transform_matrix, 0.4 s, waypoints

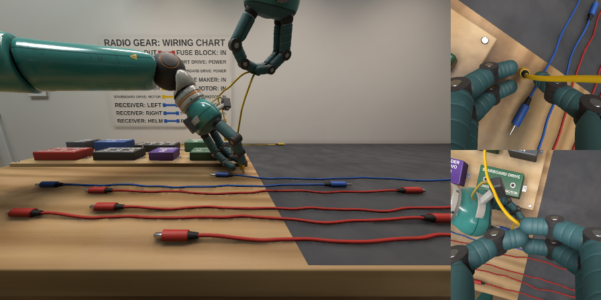R 516 -57 207, 39 15 -91, 27 -96 -4, 0, tips 0 -6 129, 12 3 130, -12 4 131. L 508 -25 31, -10 -61 -78, -83 -38 41, 16, tips 0 17 145, 12 -16 146, -12 -16 146. Base. Head 0 13. Camera 190 0 124, 98 0 -22, 0 -100 0
right matrix: 0.878 0.274 0.394 0.516 0.233 -0.961 0.149 -0.057 0.419 -0.039 -0.907 0.207; gripper: 0.000; thumb: 0.000 -0.006 0.129; index: 0.012 0.003 0.130; middle: -0.012 0.004 0.131
left matrix: 0.552 -0.827 -0.102 0.508 -0.689 -0.385 -0.614 -0.025 0.469 0.409 -0.783 0.031; gripper: 0.016; thumb: 0.000 0.017 0.145; index: 0.012 -0.016 0.146; middle: -0.012 -0.016 0.146
base: 0.000 0.000 0.000
head: 0.000 0.219

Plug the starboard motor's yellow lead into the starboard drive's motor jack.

right matrix: 0.878 0.273 0.393 0.516 0.236 -0.961 0.142 -0.057 0.417 -0.031 -0.908 0.207; thumb: 0.000 -0.002 0.126; index: 0.012 0.000 0.129; middle: -0.012 0.000 0.129
left matrix: 0.554 -0.827 -0.096 0.508 -0.691 -0.392 -0.607 -0.026 0.464 0.403 -0.789 0.032; gripper: 0.003; thumb: 0.000 0.010 0.145; index: 0.012 -0.009 0.146; middle: -0.012 -0.009 0.146
head: -0.006 0.217
